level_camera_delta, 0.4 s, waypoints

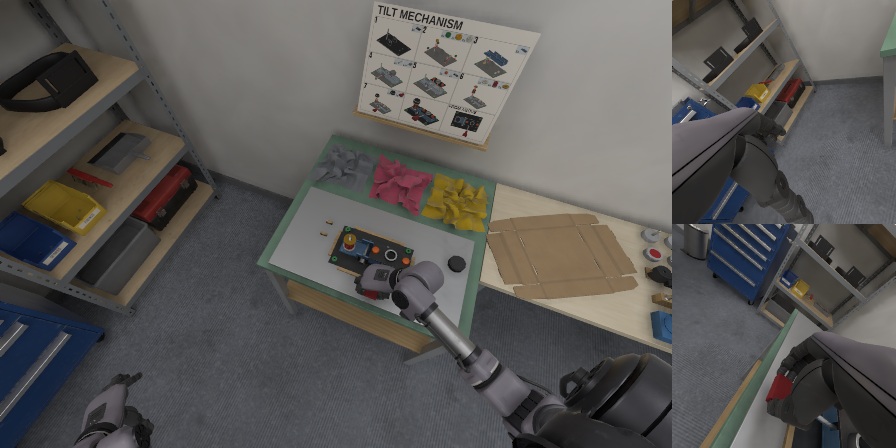R 103 848 251, 0 100 0, -92 0 38, 33, tips 16 22 124, 23 71 125, 5 70 125, -12 43 56, -28 40 50. L -448 779 -23, 0 100 0, 58 0 -81, 96, tips 15 12 123, 26 -105 124, 5 -106 125, -16 -106 122, -40 -102 103. Base. Head -36 60. Camera 1668, 0 87 50, 100 0 0

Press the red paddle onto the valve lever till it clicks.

R500500500500500500504t500498500i500502500m500502500r500500500l500500500 L500500500 B500500500 E500500
